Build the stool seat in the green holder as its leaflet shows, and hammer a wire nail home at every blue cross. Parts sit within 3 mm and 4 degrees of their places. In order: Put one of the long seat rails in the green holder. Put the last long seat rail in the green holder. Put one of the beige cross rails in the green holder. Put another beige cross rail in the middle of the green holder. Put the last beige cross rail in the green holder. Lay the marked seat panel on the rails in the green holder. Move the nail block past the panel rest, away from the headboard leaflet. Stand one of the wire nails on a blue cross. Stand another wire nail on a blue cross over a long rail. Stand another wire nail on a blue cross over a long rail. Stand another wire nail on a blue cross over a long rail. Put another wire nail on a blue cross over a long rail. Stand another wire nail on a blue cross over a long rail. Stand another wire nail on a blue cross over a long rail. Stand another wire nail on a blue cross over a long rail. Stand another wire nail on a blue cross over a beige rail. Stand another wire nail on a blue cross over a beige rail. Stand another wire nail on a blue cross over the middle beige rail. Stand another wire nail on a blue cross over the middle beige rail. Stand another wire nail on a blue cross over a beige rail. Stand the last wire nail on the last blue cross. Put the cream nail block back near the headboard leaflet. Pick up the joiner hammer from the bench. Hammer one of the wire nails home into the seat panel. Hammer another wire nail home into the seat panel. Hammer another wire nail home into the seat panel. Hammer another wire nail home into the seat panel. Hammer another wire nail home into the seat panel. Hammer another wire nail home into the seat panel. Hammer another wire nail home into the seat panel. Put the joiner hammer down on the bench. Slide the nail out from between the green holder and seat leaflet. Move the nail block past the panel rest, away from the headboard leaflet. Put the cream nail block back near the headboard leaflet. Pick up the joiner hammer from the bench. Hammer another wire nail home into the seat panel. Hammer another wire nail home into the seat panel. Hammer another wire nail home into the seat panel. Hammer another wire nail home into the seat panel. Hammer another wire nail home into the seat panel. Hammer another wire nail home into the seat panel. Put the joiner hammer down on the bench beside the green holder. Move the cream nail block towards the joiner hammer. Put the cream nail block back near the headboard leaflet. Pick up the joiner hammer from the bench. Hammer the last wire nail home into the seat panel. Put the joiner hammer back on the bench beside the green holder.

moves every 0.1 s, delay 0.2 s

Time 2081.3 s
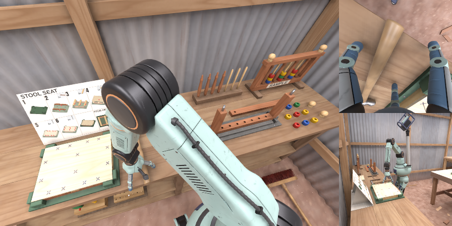C551 R459686312500600500404500472142t500417645i573542647m426540645e488542298 E484551

R507494505495498499500m512494500
R510492506493497498500t500510500i494497498m511495500
R511492506493497497500t500506501i492496499m512494501
R509493505494497498500t500504501i491495500m512494501
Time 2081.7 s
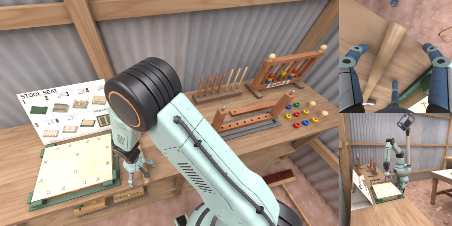C550 R460684313501600497404500471126t500429646i562536648m438534646e490541299 E484551

R506494504495498499500t500504500i491494499m511494500
R504497502497499499500t500505500i490494500m510495500
Rt500507500i490494500m510494500
R500500500t500509500i489494500m510494497
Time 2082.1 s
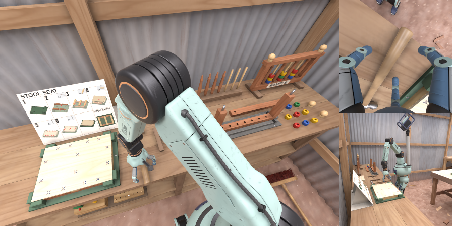C551 R464681315504599488406500467105t500436647i553531647m451528647e493540302 E484551

Rt500509500i490494499m510494493
Rt500509500i490494495m510494489
Rt500509500i490494491m509495489
Rt500510497i489494487m504498494
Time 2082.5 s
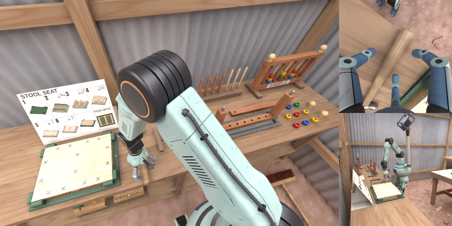C551 R465681315505599487406500466080t500445647i541524646m464521644e494540303 E484551

Rt500512492i496498494m503498496
Rt500512489i497498494
Rt500512491i499499499
Rt500512497i489494493m510494495
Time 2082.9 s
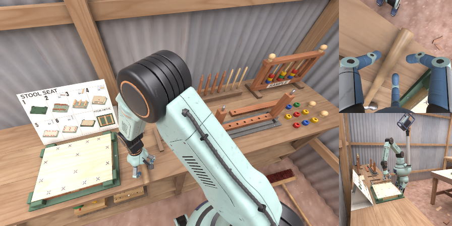C551 R465681315505599487406500467056t500458644i529516635m472516634e494540302 E484551

Rt500499501i499500499m501500500
Rt500499497m499501501
Rt500497497i504502502
Rt500501497i502501501
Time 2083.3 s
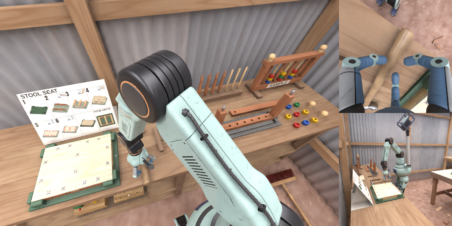C551 R465681315505599487406500467038t500471636i523513631m478513631e494540302 E484551

Rt500501499
hold
R500505500
R500510500
R500512500
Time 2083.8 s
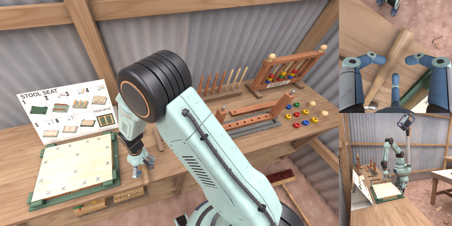C551 R465681315505599487406500467045t500469633i527515632m474515633e494540302 E484551

R500512500
R500508500
hold
hold
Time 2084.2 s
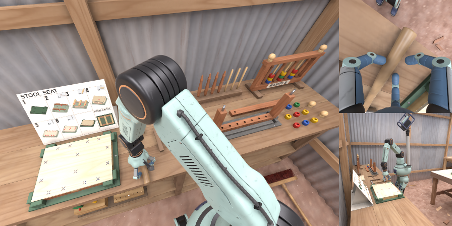C551 R465686315505599487406500466045t500469633i527515632m474515633e492544304 E484551

hold
R500502500
R500504500
R500505500
R500506500
